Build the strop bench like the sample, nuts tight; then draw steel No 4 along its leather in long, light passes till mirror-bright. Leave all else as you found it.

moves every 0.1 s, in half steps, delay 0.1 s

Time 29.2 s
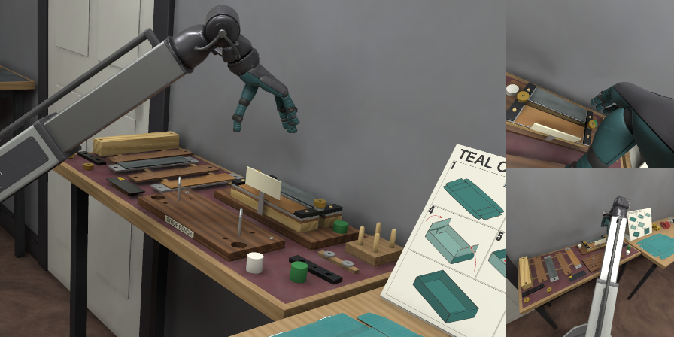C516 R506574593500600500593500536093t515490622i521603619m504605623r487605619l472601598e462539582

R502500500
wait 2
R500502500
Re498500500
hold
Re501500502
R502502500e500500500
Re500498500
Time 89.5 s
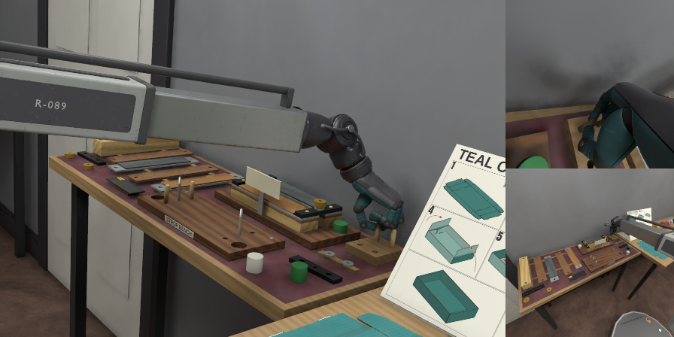C516 R568620569500600500599500488000t518537604i519557603m506533579r492530572l484531562e519566557

R502486499m500499496r500499496l500500496
R498472500m500499496r500499496
R488464499500492500500m500499496r500500496
R478464498500482500500
R462474494500474500500m500500497r500500497l500500499
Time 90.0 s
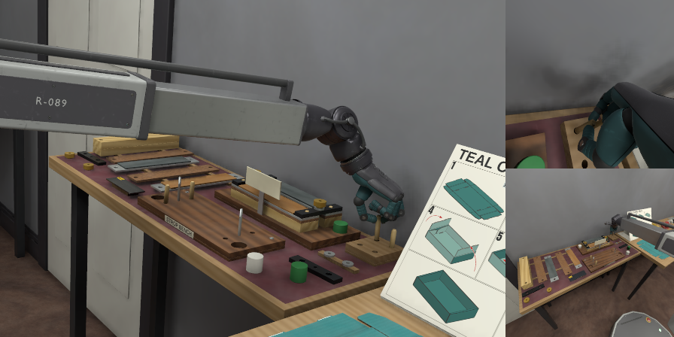C516 R567614569500600500600500492000t518537604i519557603m507532573r492529566l483531558e516560555

R448484493500468500500
R437490490500464500500
R433492489502462500500m500501498r500500498
R431494487502462500500
R429494486500462500500
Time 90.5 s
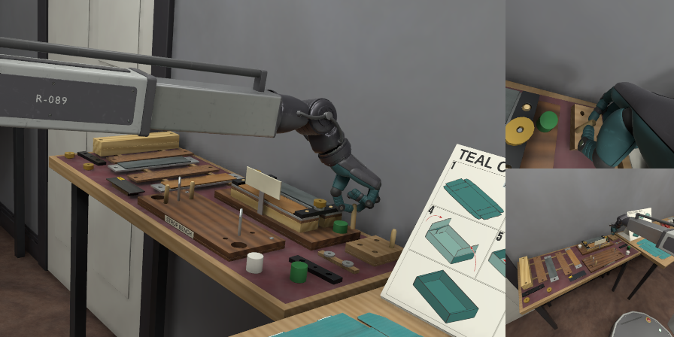C516 R551610567500600500597500523000t518537604i519557603m507532570r492528565l483531556e501557544

R429494488500462500500
R435492489501462502500
R440492491501462502500
R444492494500462502500
R449494497500462502500
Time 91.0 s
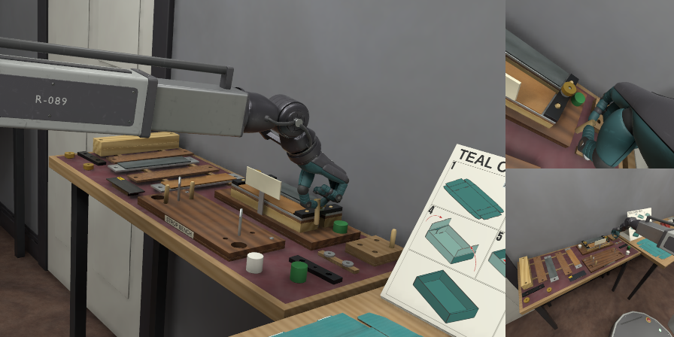C516 R533608565501600500583499556000t518537604i519557603m507532570r492528564l483531556e489555534

R456494501500462502500
R464494505500462502500
R467494508502462500500
R470494511502462500500
R472496511500462502500
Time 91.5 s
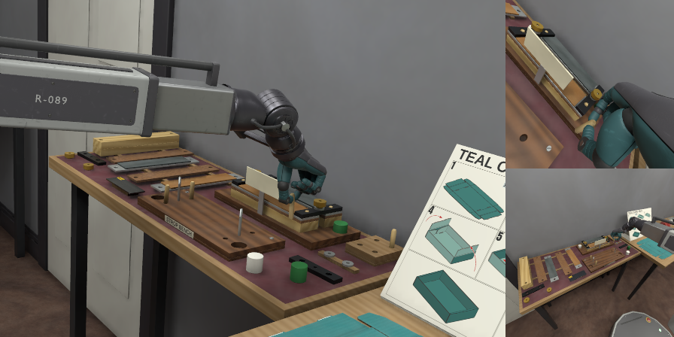C516 R522606566501600500558499581000t518537604i519557603m507532570r492528564l483531556e486554530

R474500512500462502500
R475502510500462502500
R471506507500464500500
R469512507502466500500
R470524505501470502500
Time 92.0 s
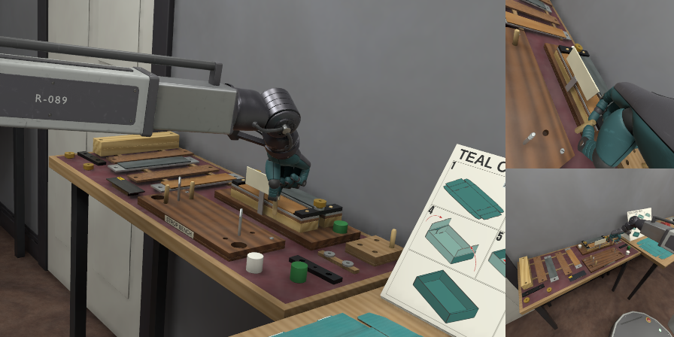C516 R514607569501600500527500596000t518537604i519557603m507532570r492528564l483531556e487554531

R475532502500476502500
R485534500500486500500
R494530499
R500518498500498502500
R502506499
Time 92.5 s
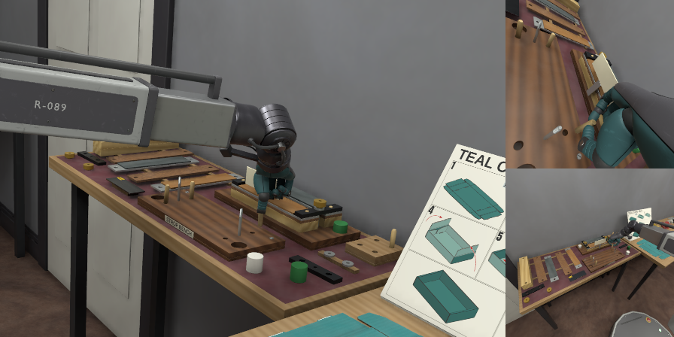C516 R509614570500600500512500599000t518537604i519557603m507532570r492528564l483531556e487561531

hold
hold
hold
R497500497
R493500496498500501500
R491502496
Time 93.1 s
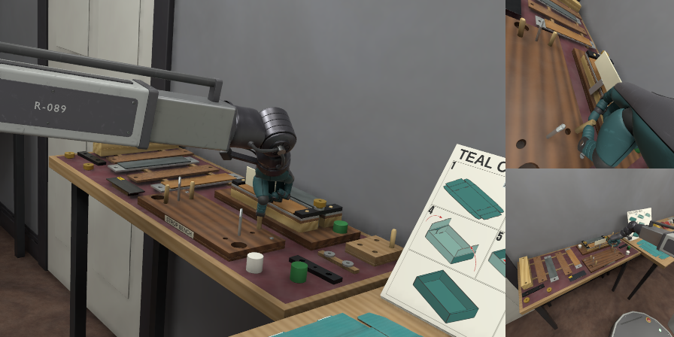C516 R508615569500600499512501599000t518537604i519557603m507532570r492528564l483531556e486561531

R491502496498500501500
R491504496497500503500
R493506496
R497506497498500501500
R499504498
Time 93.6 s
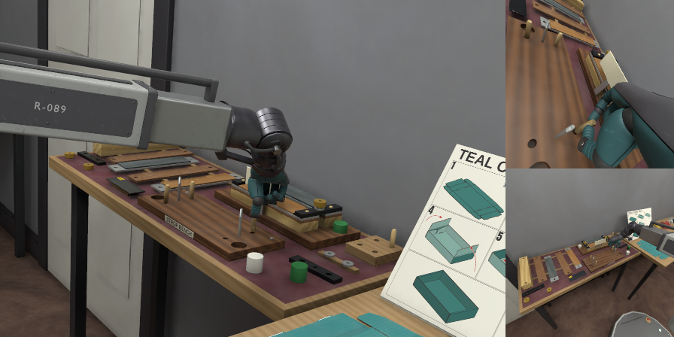C516 R506616568498600497512503599000t518537604i519557603m507532570r492528564l483531556e485561531

R500504500
hold
R502502500
R502504499
hold
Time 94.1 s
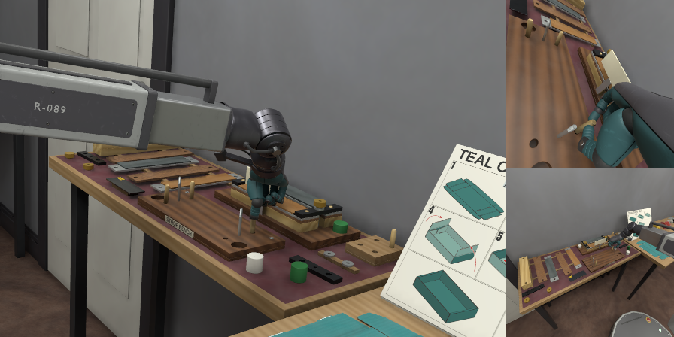C516 R505617568498600497512503599000t518537604i519557603m507532570r492528564l483531556e485562531

R500502498
R500502498
R502504499
R502504500
R502500499
Rt499506496l501500501
hold
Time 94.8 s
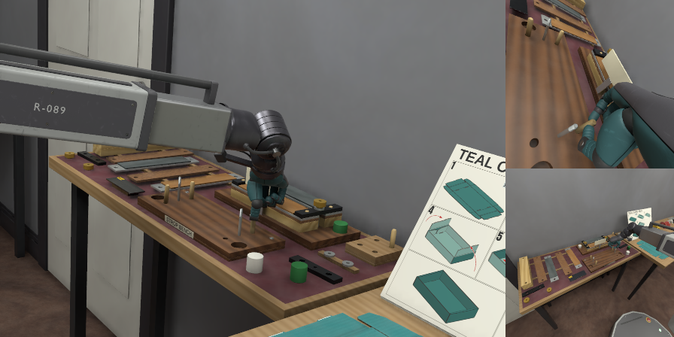C516 R505617568498600497512503599000t518537604i519557603m507532570r492528564l483531556e485562531

R500500500
hold
hold
Rt500507495i502491494
R501502502t500508495i502490494
R503506503t500509495
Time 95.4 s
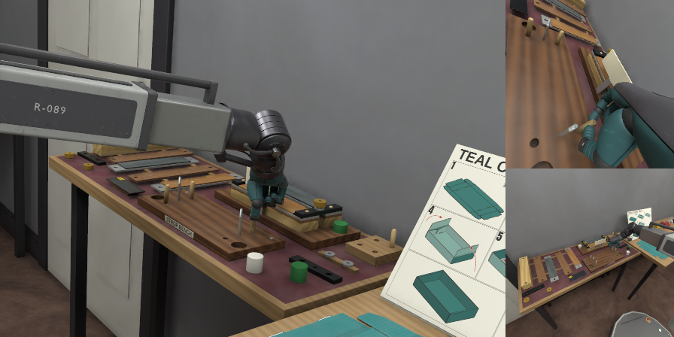C516 R505617568498600497512503599000t517537603i519557603m507532570r492528564l483531556e485562531

R501506496
R500506492
R502506499
R502504507
R502504500
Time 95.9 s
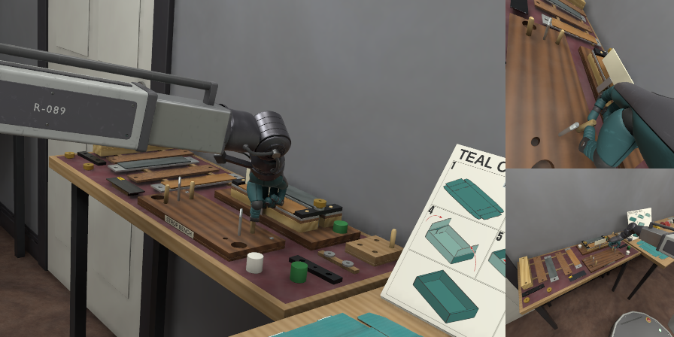C516 R505617568498600497512503599000t517537604i521556603m507532570r492528564l483531556e485562531

R500506492
R502506499
R502504507
R502504500
R500506492t502509494
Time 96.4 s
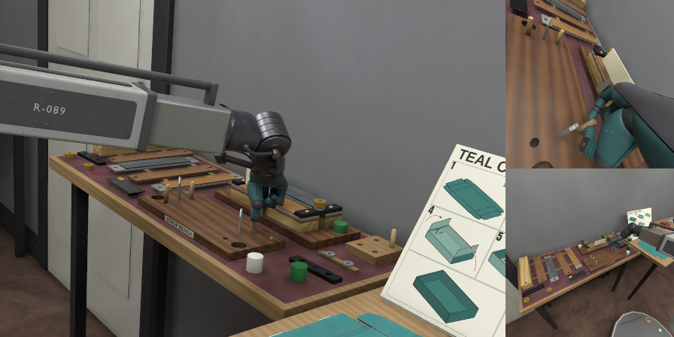C516 R505618569498600497512503599000t516538604i521556603m507532570r492528564l483531556e485563531

R501504496
R503504505
R503504503
R502506499
R500506498
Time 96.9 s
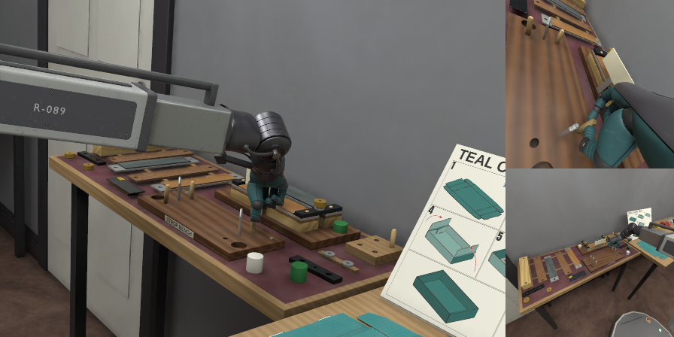C516 R505618568498600497512503599000t517538604i521556603m507532570r492528564l483531556e485563531

hold
hold
Rt503508495
R502504499t501504498i500496498r500500499
R502502499t499500500i500501500r500500501l500500499
R502500499t500499500r499500500l500500499
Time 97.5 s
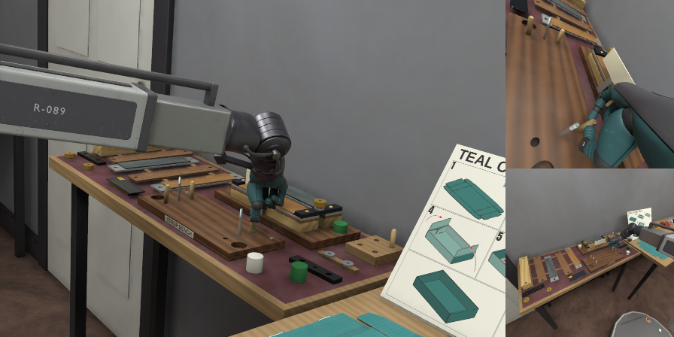C516 R505618568498600497512503599000t517538604i521557603m507532570r492528565l483531556e485563531

R502498500r500500499l500500501
R502496500t500498500i500501500r500500499l500500501
R500492498t500498500
R500488498t500494501i500505501m500500502r500500501l500500502
R502488500i499506501m500501508r500500505l500501505
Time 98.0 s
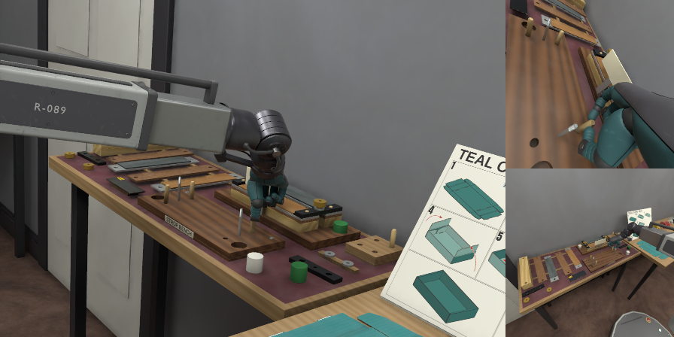C516 R505616568498600497512503599000t517534604i521560604m507533570r492528565l483531556e485561531

R502488500t501498500i498504501m500501511r499502509l500500506
R502488500m500502511l500501509
R502488500m500503508r499502507l499501507
R502490500i499500500m500503506r500501503
R500494498r500501503
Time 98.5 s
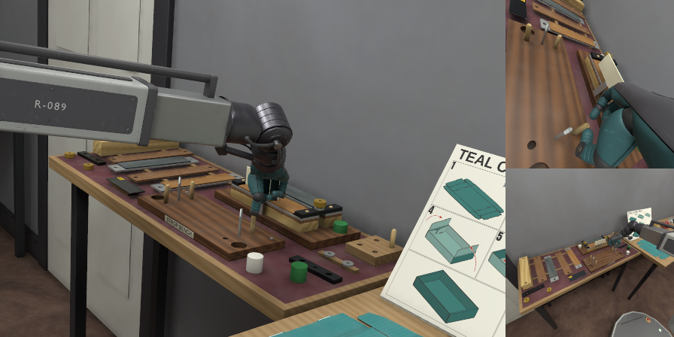C516 R505613569498600497512503599003t518532604i519564605m507536584r491531576l482532567e485559531

R500498498l500500504
Rt500502500i500499500m499500502
Rt500505500i501496500r500500501
Rm500500501
Ri500495499
Ri500495499
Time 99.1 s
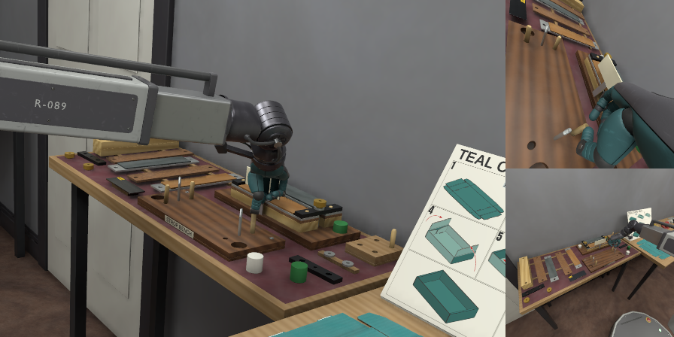C516 R505613569498600497512503599000t518536604i519561605m506536587r491531578l482532570e485559531

Rt500501500i500495499
Rt500502500i501495499
Rt500503500i501496499
Rt500503500
Rt500503499
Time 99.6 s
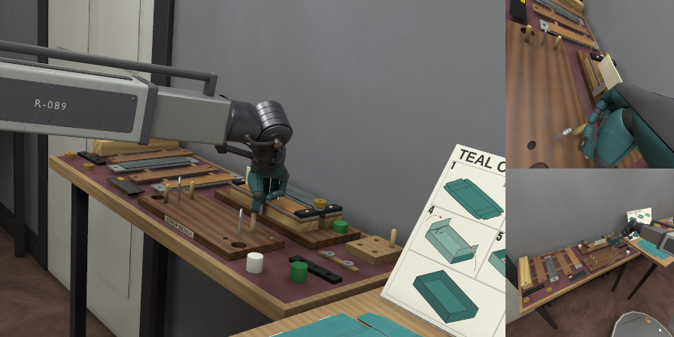C516 R505613569498600497512503599000t518539604i520553603m507536587r491531578l482532570e485559531

Rt500503500
R502502499t500503500
R502506499t500503500
R502508499
R502510500t500500499i500497498m500500499r500500499
R502512500t501503497i501493496m500499496r500499496l501500498
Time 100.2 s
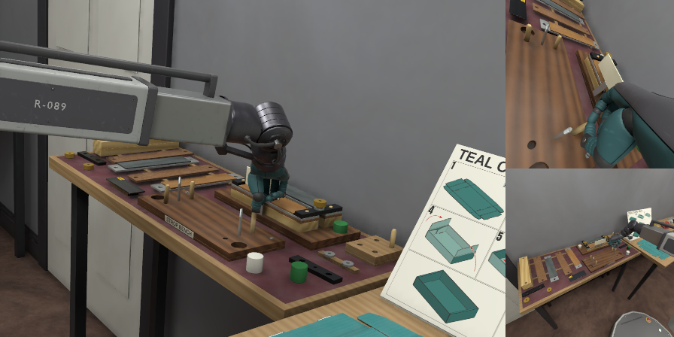C516 R505613568498600497512503599000t517543603i520554603m507536587r491531578l482532570e485559531

R502516499t502507495i502490494m500498496l502499496
R502518499i502491494m500498496r500499496
R502518499t502508496m500498496r500499496l502500496
R502520499m500498496r500499496l502500496
R502522499m500499496r500499496l501499496
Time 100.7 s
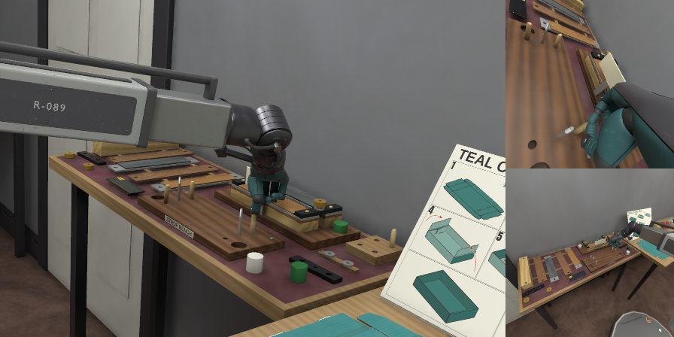C516 R505615569498600497512503599000t517542600i520551600m507534581r492530574l483531565e485560531

R502526500i501493497m500499496r500499496l501499496
R502526500m500499496r500499496l500499496
R500526500m500499496r500499496
R500528498m500499496r500499496l500501498
R500530498m500500496r500500496
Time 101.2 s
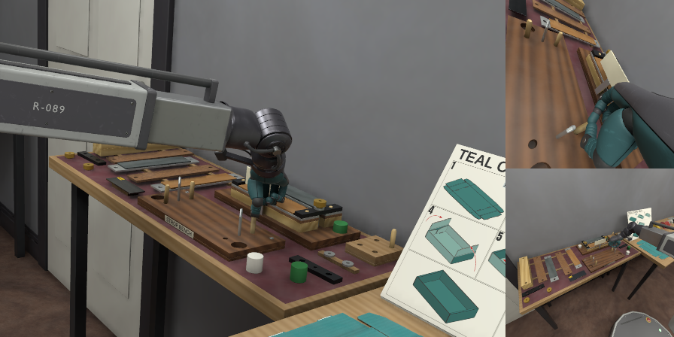C516 R505616569498600497512503599000t517541600i521551599m507532575r492528568l483530559e485562531

R502500500m500500497l500501499
R502500500m500500497r500500497
Rm500501498r500500497
hold
Rl501500500
